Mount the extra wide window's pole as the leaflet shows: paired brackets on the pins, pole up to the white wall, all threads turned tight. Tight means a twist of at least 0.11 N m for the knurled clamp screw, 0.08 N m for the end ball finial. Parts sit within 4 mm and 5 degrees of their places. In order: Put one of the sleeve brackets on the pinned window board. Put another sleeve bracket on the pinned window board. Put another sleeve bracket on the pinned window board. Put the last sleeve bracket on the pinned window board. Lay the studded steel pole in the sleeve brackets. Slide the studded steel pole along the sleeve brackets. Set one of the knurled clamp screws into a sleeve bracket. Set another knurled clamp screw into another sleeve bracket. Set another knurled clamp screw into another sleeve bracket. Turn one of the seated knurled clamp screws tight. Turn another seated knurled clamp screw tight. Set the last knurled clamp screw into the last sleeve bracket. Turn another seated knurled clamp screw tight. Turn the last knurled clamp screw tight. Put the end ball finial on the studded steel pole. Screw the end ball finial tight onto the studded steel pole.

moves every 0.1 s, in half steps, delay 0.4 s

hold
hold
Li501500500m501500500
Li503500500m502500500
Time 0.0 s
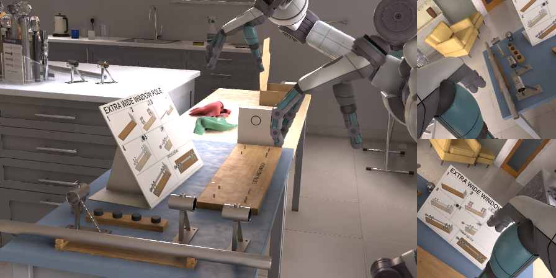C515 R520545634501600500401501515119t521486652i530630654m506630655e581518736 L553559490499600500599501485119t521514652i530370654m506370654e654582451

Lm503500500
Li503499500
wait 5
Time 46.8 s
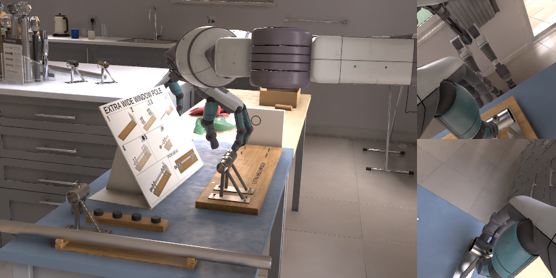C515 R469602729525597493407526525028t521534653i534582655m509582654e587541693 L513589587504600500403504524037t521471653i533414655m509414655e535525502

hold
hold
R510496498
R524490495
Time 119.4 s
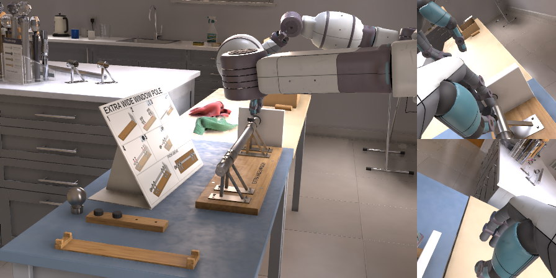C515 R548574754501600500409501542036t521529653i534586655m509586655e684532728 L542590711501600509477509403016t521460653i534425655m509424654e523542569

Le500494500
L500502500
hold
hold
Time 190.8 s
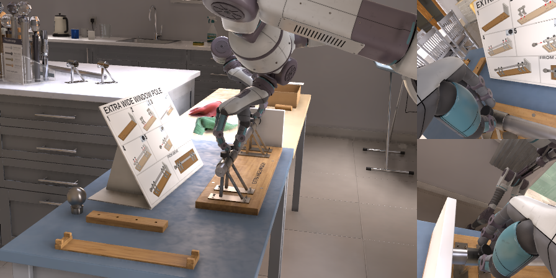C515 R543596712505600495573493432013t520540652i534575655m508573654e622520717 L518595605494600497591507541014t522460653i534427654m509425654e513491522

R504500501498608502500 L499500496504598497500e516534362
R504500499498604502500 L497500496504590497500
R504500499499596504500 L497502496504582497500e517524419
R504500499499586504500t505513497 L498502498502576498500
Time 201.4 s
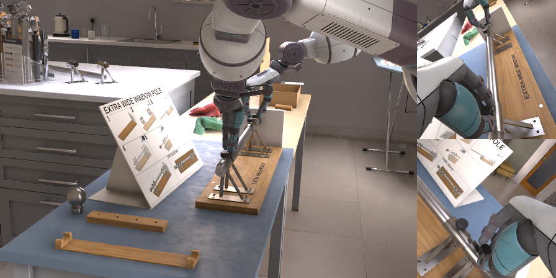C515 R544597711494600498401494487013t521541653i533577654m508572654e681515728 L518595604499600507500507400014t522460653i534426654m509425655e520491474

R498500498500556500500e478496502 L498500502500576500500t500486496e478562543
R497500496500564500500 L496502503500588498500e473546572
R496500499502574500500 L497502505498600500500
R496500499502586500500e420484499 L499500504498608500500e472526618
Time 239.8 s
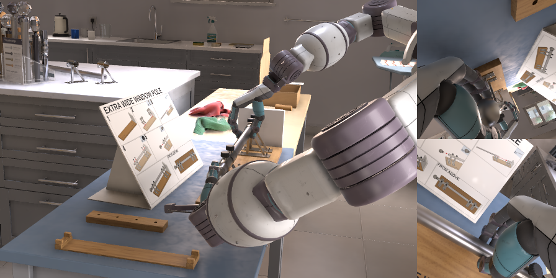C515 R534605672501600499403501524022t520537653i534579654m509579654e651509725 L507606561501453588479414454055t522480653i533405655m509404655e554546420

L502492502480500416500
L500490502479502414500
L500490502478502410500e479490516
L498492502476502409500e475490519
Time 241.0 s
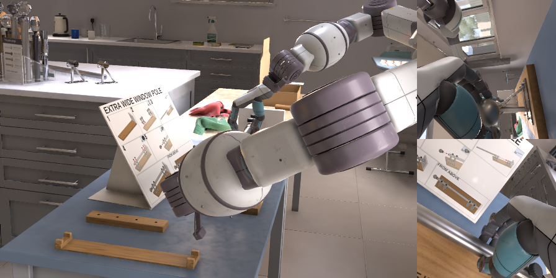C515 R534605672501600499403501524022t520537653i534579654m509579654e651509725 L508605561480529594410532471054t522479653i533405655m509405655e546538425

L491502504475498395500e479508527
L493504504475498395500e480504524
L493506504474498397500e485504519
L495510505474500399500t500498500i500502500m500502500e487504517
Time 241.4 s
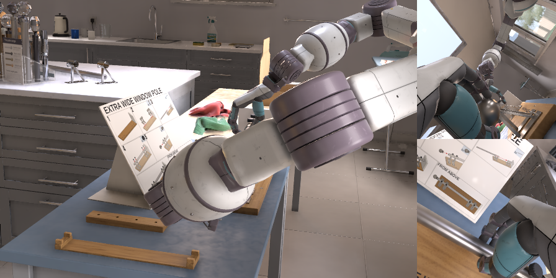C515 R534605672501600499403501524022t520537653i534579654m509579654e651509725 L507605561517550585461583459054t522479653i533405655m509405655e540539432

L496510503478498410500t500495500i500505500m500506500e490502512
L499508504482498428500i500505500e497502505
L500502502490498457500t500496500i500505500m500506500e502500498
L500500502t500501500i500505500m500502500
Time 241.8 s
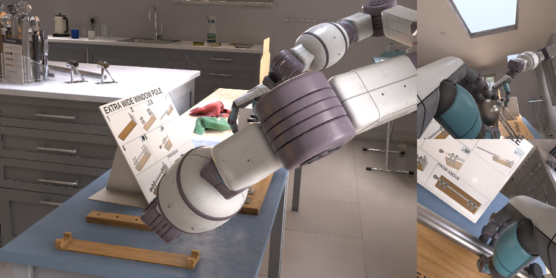C515 R534605672501600499403501524022t520537653i534579654m509579654e651509725 L507604561552538577525579444054t522479653i533405655m509405655e535541437

Lt500501500i500505500m500500499
Lt500498500i500501500m500503499
Lt500492499i500502499m500504499
L500500502501500506500t501488498i499503499m500506499
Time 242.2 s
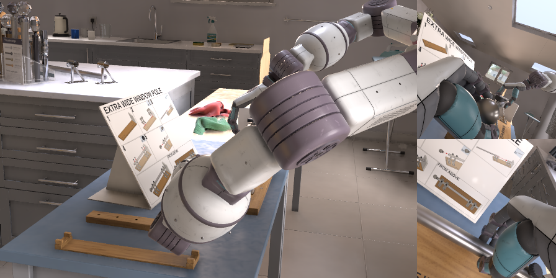C515 R534605672501600499403501524022t520537653i534579654m509579654e651509725 L506605561566516574559550437046t521476653i533410655m509410655e534541439

L502498502505500527500i499504499
L502496502513500555500t500489498i499506499m499507498
L504492499520500580500
L506492499523500595500e510496488
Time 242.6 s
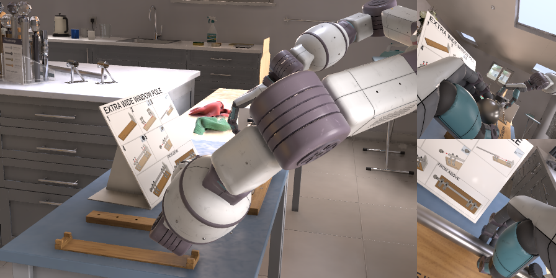C515 R534605672501600499403501524022t520537653i534579654m509579654e651509725 L507605562566515574560549437044t522475653i534411655m509411655e534541439

L508494498524502603500e508490488
L510494498525502605500e515490481
L510496498525502605500e520494476
L510498498525500605500e525492471
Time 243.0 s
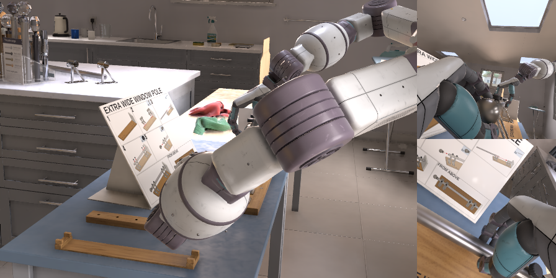C515 R534605672501600499403501524022t520537653i534579654m509579654e651509725 L507605562554534577533575443043t522474653i533411655m509411655e535541437

L510500498527502605500e525492471
L510502498525502605500e527494470
L510504498525502605500e530494468
L510506498524500603500e531496470
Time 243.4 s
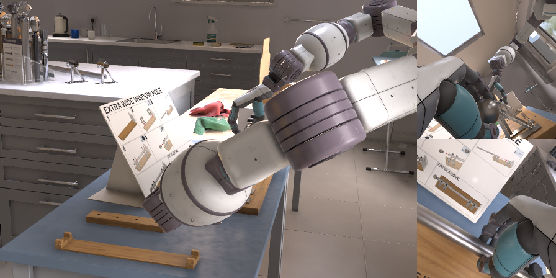C515 R534605672501600499403501524022t520537653i534579654m509579654e651509725 L507605562525549583478587455043t521474653i533411655m508411655e539540433

L508508498524500603500e529496472
Rt499524491 L506508499524500601500
L504508499523500597500
L502508500522500593500
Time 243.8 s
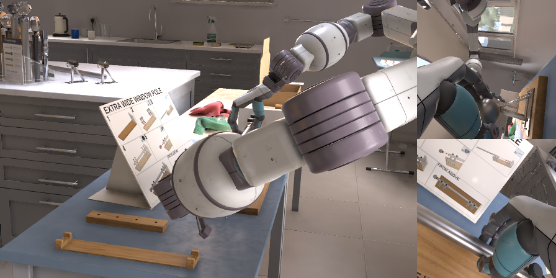C515 R534605672500600499403501524022t520537653i534579654m509579654e651509725 L507605561487536592417547470043t521475653i533412655m508412655e544539427

L502508500522500590500
L500508500519500588500
L498508500519498584500
L498508500520498582500e507506495
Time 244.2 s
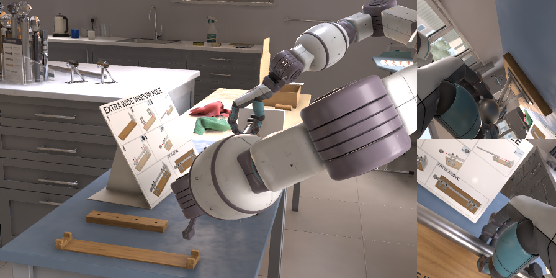C515 R534605672501600499403501524022t520537653i534579654m509579654e651509725 L508605561472508596404493472043t521475653i533412655m508412655e550539422

L498506500520500580500e504512499
L496506503517500578500
L494506503519498574500
L494506501519498574500
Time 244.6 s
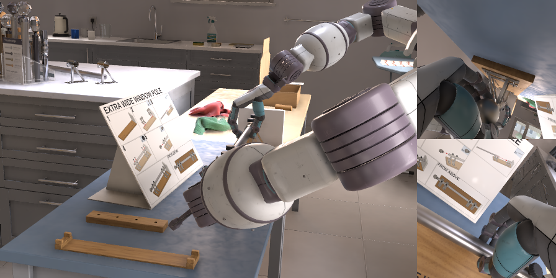C515 R534605672501600499403501523022t520537652i534579654m509579654e651509725 L507605561477477594425442467043t521475653i533412655m508412655e554541419

L494504501519498576500e499524506
L494502503519498574500
L494502503517498566500
L496502501514498552500
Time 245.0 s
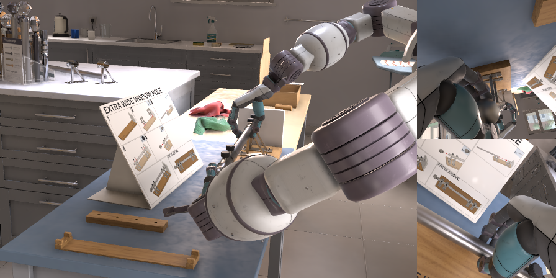C515 R534605672501600499403501523022t520537652i534579654m509579654e651509725 L507605562499455589472415456043t522475653i533412654m508412655e554545419

L498502500508500531500t499489498
hold
hold
Lt499492499i500504499m501504499
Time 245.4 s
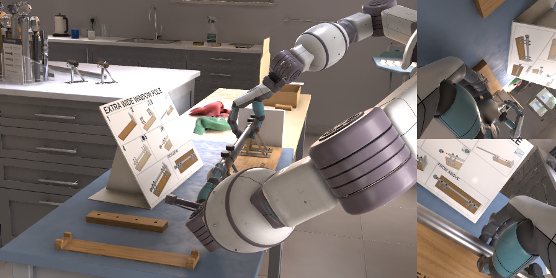C515 R534605672501600499403501523022t520537652i534579654m509579654e651509725 L507606562521450584512416447043t522475653i533412655m508412655e554550421

Lt500497500i500501500m500501500
Lt500501500i500499500m500499500
hold
Lt500501500i500499500m500499500
L500500502499500496500t500501500i500499500m500499500
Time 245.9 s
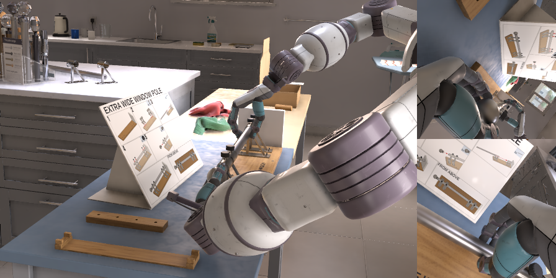C515 R534605672501600499403501523022t520537652i534579654m509579654e651509725 L507606562528451583524420445043t522475653i534412655m509412655e554552421

L502500502496500478500t500503500i500497500m500497500
L504500501490500459500t500504500i499496500m500496500
L506498501484500440500
L506496501482500430500t500501500i500497500m500497500e498466492
L508496500481500426500
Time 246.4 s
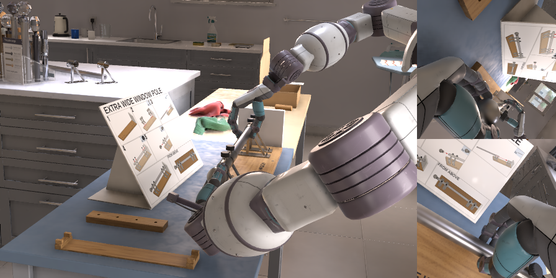C515 R534605672501600499403501523022t520537652i534579654m509579654e651509725 L507606561527451583522420445047t522477653i534410655m509410655e554552421

L506496501481500424500t500499500
L506496501481502424500
L504494499481502424500
Rt500524492 L504494499479502423500
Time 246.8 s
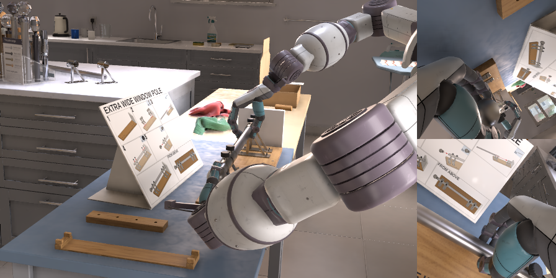C515 R534605672501600499403501523022t520537652i534579654m509579654e651509725 L507606561508451587490413452054t522480653i533406655m509406655e554547420

L504492501478500421500e493482504
L503492504478500419500e484482511
L501490504479500414500
L500490502478502410500
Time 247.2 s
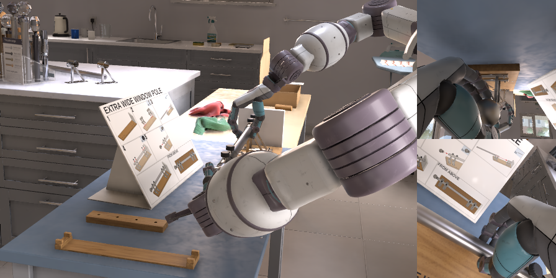C515 R534605672501600499403501523022t520537652i534579654m509579654e651509725 L508606561484465592444426462054t522479653i534405655m509405655e554543419

L498492502478502407500
L496490503477500405500
L495492505476500401500e470496526
L494492503476500399500e469496529
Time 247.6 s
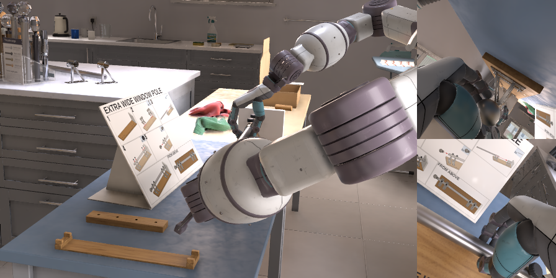C515 R534605672501600499403501523022t521537652i534579654m509579654e651509725 L508605561471492595411465470054t522479653i534405655m509405655e552539420

L493492504476500397500e466500533
L493496504475500395500e468504533
L491496506475500395500e468506535
L489500506476500397500e470508534
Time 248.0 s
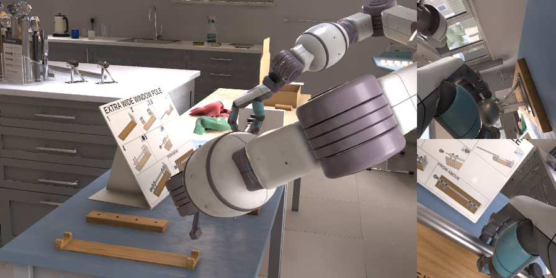C515 R534605672501600499403501523022t521537652i534579654m509579654e651509725 L508605561476522594406517472054t522479653i534405655m509405655e548539424

L491502506476500397500e474510532
L491504504474500397500e479512527
L493504504473500395500e480508524
L493506505473498395500e485508519
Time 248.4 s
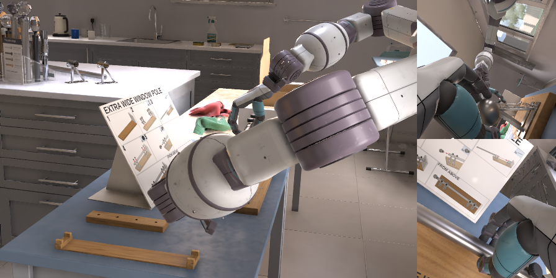C515 R534605672501600499403501523022t521537652i534579654m509579654e651509725 L507604561503547588440572464054t522479653i534405655m509405655e541539430

L495506505476498399500t500498500i500502500m500502500e489504514
L496508503478498410500t500495500i500505500m500506500
L498508502482498428500i500505500
L500504502490500459500t500495500i500505500m500506500
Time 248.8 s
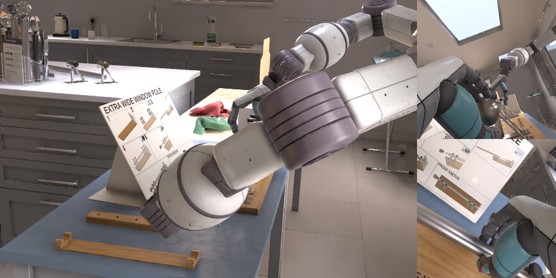C515 R534605672501600499403501523022t521537652i534579654m509579654e651509725 L507605561544543579510585448054t522479653i534405655m509405655e536540436

L500502502495500485500t500501500i500505500m500506500
L500500502i500505500m500501500
Lt500496500i500501500m500502499
Lt500490498i500502499m500502498
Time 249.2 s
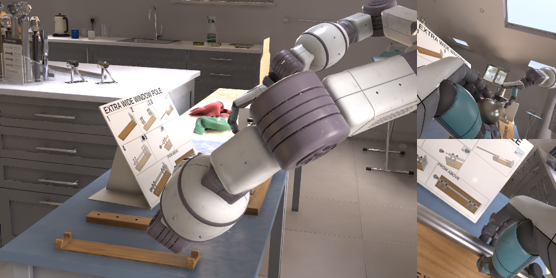C515 R534605672501600499403501523022t521537652i534579654m509579654e651509725 L506605562565519574556554437047t522476653i534409655m509410655e534541439

L502500500501500506500t501488498i499504499m500505498
L502498500507500527500m500506498
L502494500513500555500i499507499m500508498e502498498
L504492499520500580500
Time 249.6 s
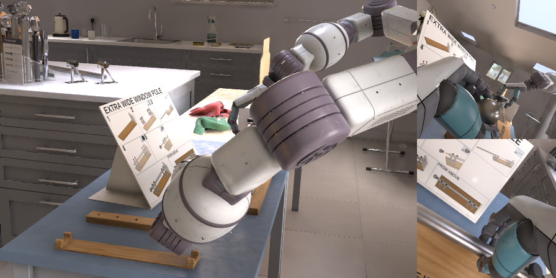C515 R534605672501600499403501523022t521537652i534579654m509579654e651509725 L506605562566515574560548436044t521476653i534411655m509412655e534541439

L506492501523500595500t500491499
L508494498526500603500e513496483
L510494498527502605500e515490481
L510496498525502605500e516488478
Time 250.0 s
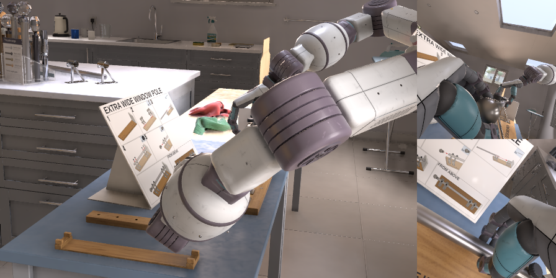C515 R534605672501600499403501523022t521537652i534579654m509579654e651509725 L507605562562524575550562439043t522474653i534411655m509411655e535541438

L510498498525502605500e521490473
L512500498525502605500e525492471
L512504498527502605500e530498468
L510506498527500605500e529496470
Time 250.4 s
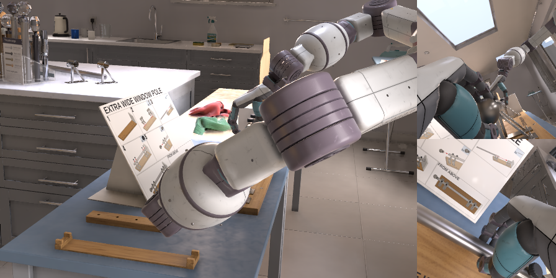C515 R534605672501600499403501523022t521537652i534579654m509579654e651509725 L507605562530548582486588454043t521475653i534412655m509412655e537540435

L508506498524500603500
L508508498524500601500
L506508499524502601500
L504510499523502597500
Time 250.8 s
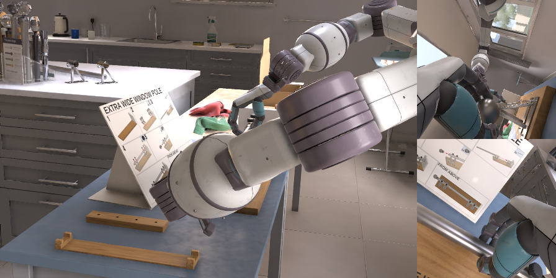C515 R534605672501600499403501523022t521537652i534579654m509579654e651509725 L507605562494542591427561467043t521475653i534412655m509412655e543539429

L502510500523500595500
L502510500522500590500e519504484
L500508500519500588500e514502489
L498508500519500584500e511504492
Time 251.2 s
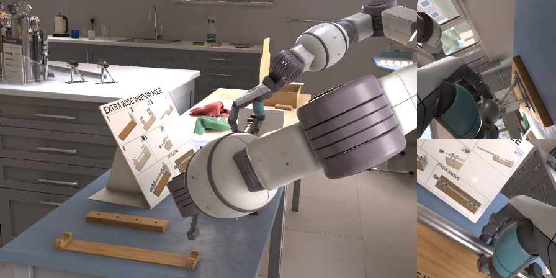C515 R534605672501600499403501523022t521537652i534579654m509579654e651509725 L508605562474517595404509472043t521475653i534412655m509412655e549539423

L496508501520498582500e509512494
L496508501519498578500e507516496
L496506501519500576500e504516499
L494506501517500576500
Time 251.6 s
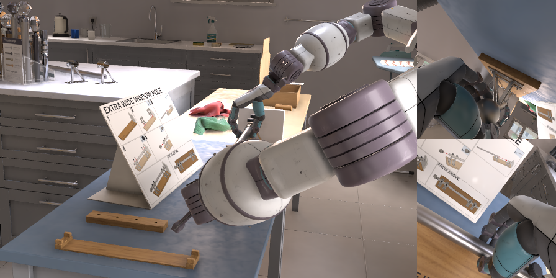C515 R534605672501600499403501523022t521537652i534579654m509579654e651509725 L508605562475480595421447469043t522475653i534412655m509412655e553540420

L492504502519498576500
L494504501519498576500
L494502501519498574500
L494502501517498564500
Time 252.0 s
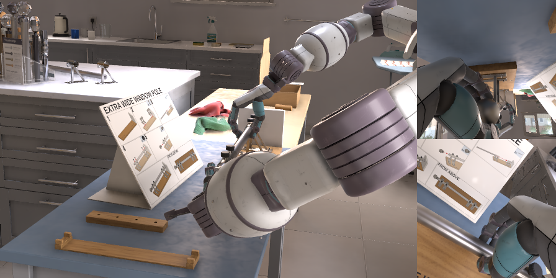C515 R534605672500600499403501523022t521537652i534579654m509579654e651509725 L508605562490460591455420460043t522475653i534412655m509412655e554543420

L494502501514498552500
L496500501508498531500
hold
hold
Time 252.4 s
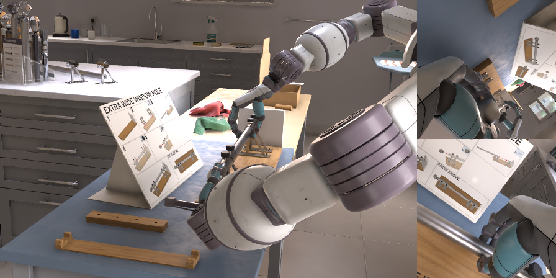C515 R534605672501600499403501523022t521537652i534579654m509579654e651509725 L507606562518450585507415448043t522475653i534412655m509412655e554549420

hold
Lt500494499i500503499m500503499
L500500500500500500500t499500500i500501500m500501500
Lt500501500i500499500m500499500
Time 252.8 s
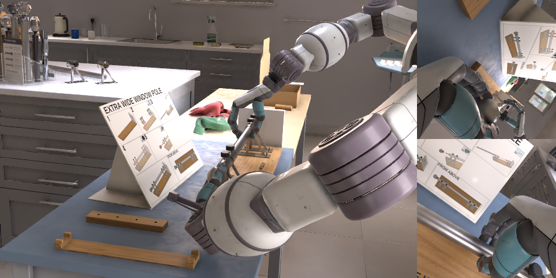C515 R534605672501600499403501523022t521537652i534579654m509579654e651509725 L507606562527451583524420445043t522475653i534412655m509412655e554552421

L500500500500500498500t500501500
Lt500501500i500499500m500499500
L500500502499500496500t500501500m500499500
L500502502496500480500t500505500i499495500m500494500e496490501
L504500501490500459500i499494500
L506498501484500440500t500503500
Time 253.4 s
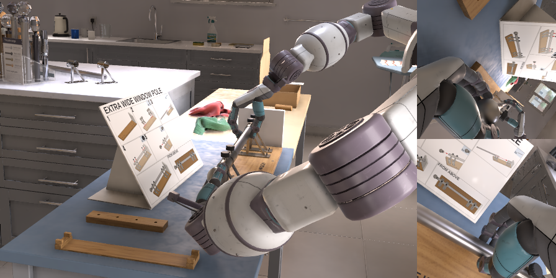C515 R534605672501600499403501523022t521537652i534579654m509579654e651509725 L507606562528451583524420445046t522476653i534410655m509411655e554552421

L508498500482500430500t500499500i500499500
L508498498481500424500t500499500
L506496499481500424500
L506494501481502424500e494472499
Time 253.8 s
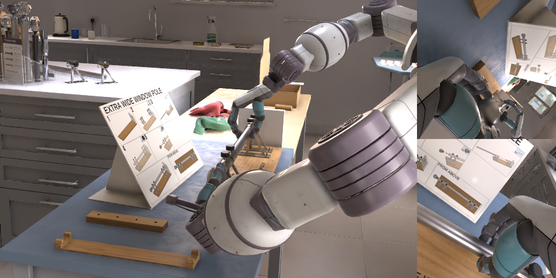C515 R534605672501600499403501523022t521537652i534579654m509579654e651509725 L507606562520450584512416447054t522480653i533406655m509406655e554550421

Ri498490497m499485493 L504494501481502424500
L502494502479502423500
L504494501478500421500
L504492501480500416500
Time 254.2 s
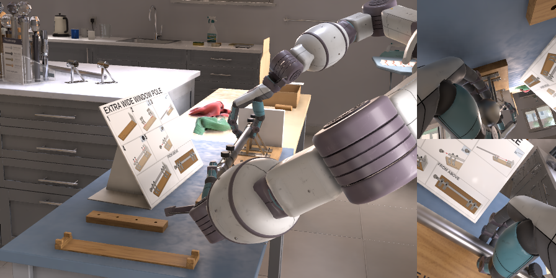C515 R534605672501600499403501523022t521537652i534579654m509579654e651509725 L508606561495456590467416457055t522480653i533405655m509404655e555545419

L502490502479500414500
L498490502478502410500e480488514
L498490502478502409500e474490521
L497490505477502405500e472494524
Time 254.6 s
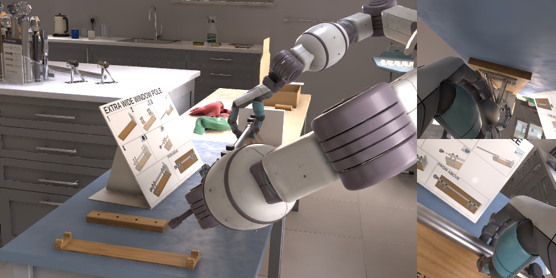C515 R534605672501600499403501523021t521537652i534579654m509579654e651509725 L508605561476477594426442467055t522480653i533405655m509404655e554541419

L495492505476500401500e470498526
L493492505476500397500e467500531
L493494504476500397500e466500533
L493494504476500397500
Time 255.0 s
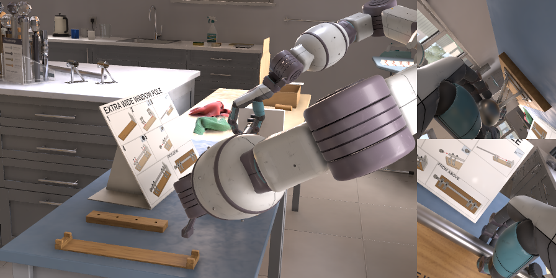C515 R534605672501600499403501523021t521537652i534579654m509579654e651509725 L508605561471505596405486472055t522480653i533405655m509404655e550538422

L491498506473500395500
L489498506473500395500
L491500506475500395500e474508532
L491504504475498395500e475504529
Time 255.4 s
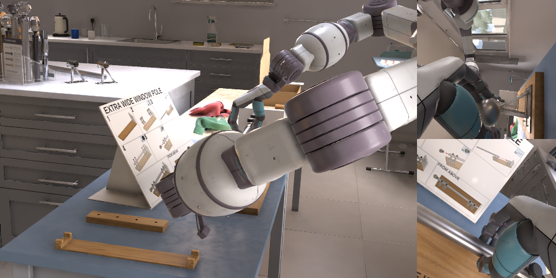C515 R534605672501600499403501523021t521537653i534579654m509579654e651509725 L508605562487537592417547469055t522480653i533405655m509404655e544538427

L493506504475498395500
L493508504474500397500
L494508503474500399500t500498500i500502500m500503500
L496508503478498410500t500495500i500506500m500506500e494502509
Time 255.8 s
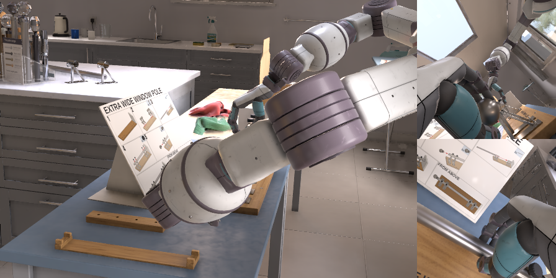C515 R534605672501600499403501523021t521537653i534579654m509579654e651509725 L507604562526549583477587455055t522480653i533405655m509404655e538540434

L498508502482498428500t500495500e497498505
L500504502490498459500t500495500i500506500m500506500e500496500
L500502502495498485500t499500500i500506500m500506500
Lt500499499i500502499m500502499
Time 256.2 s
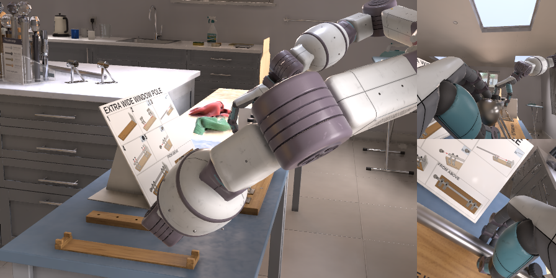C515 R534605672501600499403501523021t521537653i534579654m509579654e651509725 L507605562558531575539571441054t522480653i533405655m509405655e535541438

Lt500494499i500503499m500503498
Lt501489498i500504499m500503498
L502500500501500506500t501489498i499505499m500505498
L502498500507500527500i499506499
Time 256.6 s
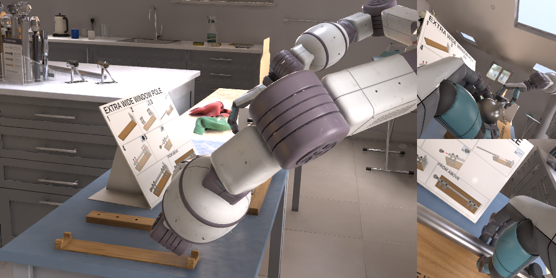C515 R534605672501600499403501523021t521537653i534579654m509579654e651509725 L507605562566515574560549437045t522475654i534410655m509411655e534541439

L502494502513500555500t501490499m500506499
L504492501520500580500e505498493
L506492499523502595500e506494491
L508492498524502603500e509492486
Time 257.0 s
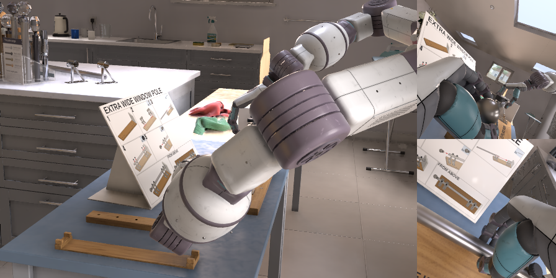C515 R534605672501600499403501523021t521537653i534579654m509579654e651509725 L507605562565517574559551437043t522474653i534411655m509411655e534541439

L510494500525502605500e515494481
L512496498527502605500e520494476
L512500498526502603500e523494473
L512502498526500603500e523494473
